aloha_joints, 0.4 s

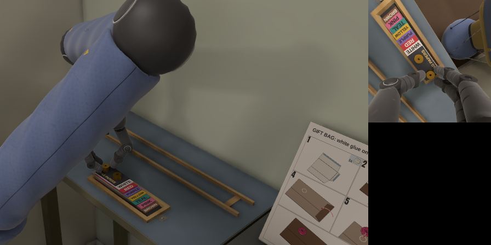R joints 143 22 -109 131 -58 38 45, 482 1 56, 1 0 -100, -92 39 -1, 18, tips 0 -21 177, 15 19 178, -15 20 178. Torso joints 386. Base. Camera 90 -1007 775, 46 74 -48, 86 -51 4
[2.503, 0.385, -1.906, 2.292, -1.012, 0.658, 0.784, 0.12, 0.000, -0.021, 0.177, 0.015, 0.019, 0.178, -0.015, 0.020, 0.178, 0.386, 0.000, 0.000, 0.000]

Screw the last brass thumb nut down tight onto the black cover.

[2.534, 0.370, -1.946, 2.290, -0.965, 0.662, -0.005, 0.12, 0.000, -0.021, 0.177, 0.015, 0.019, 0.178, -0.015, 0.020, 0.178, 0.387, 0.000, 0.000, 0.000]
